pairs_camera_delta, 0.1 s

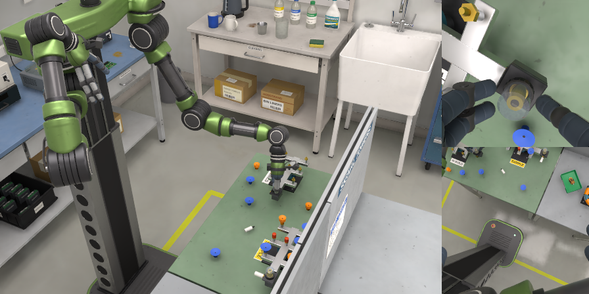R -347 -184 1384, 42 69 59, 1 64 -77, 126, tips 0 -75 146, 12 74 147, -12 74 147. L 229 158 1978, 4 67 74, -6 75 -66, 37, tips 0 28 146, 12 -26 147, -12 -26 146. Base. Camera 2285, -3 -80 -61

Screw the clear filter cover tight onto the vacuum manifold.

R: position x=+0 y=+0 z=+0 rotation rx=+0.0 ry=+0.0 rz=+0.0 | L: position x=+1 y=+1 z=+0 rotation rx=+3.7 ry=-27.3 rz=-19.6 grip=+1 thumb thumb_x=+0 thumb_y=+0 thumb_z=+0 index index_x=+0 index_y=-1 index_z=+0 middle middle_x=+0 middle_y=+0 middle_z=+0 | base forward=+0 left=+0 turn_left=+0.0
